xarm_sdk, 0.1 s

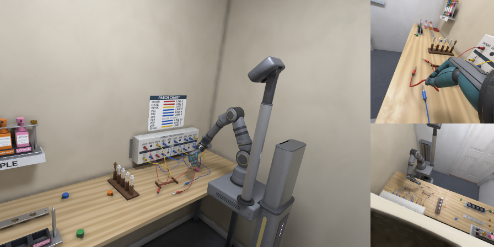R 366 121 144, -42 28 -87, 50 86 4, 0, tips 13 36 105, 14 43 106, 5 38 53. Base. Camera -492 1087 777, 69 -68 -26, -68 -73 11
arm.set_servo_cartesian([365.8, 120.6, 144.4, 177.5, -30.0, 151.0])
arm.set_gripper_position(0)
arm.move_thumb(12.7, 36.1, 105.1)
arm.move_index(13.8, 43.3, 105.5)
arm.move_middle(5.1, 37.7, 52.8)
base.move(0.0, 0.0, 0.0)

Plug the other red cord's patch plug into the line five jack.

arm.set_servo_cartesian([363.4, 80.5, 121.0, 179.3, -25.8, 146.3])
arm.move_thumb(13.7, 50.1, 100.1)
arm.move_index(16.3, 28.3, 99.5)
arm.move_middle(5.1, 37.7, 52.6)
base.move(0.0, -0.1, 0.0)
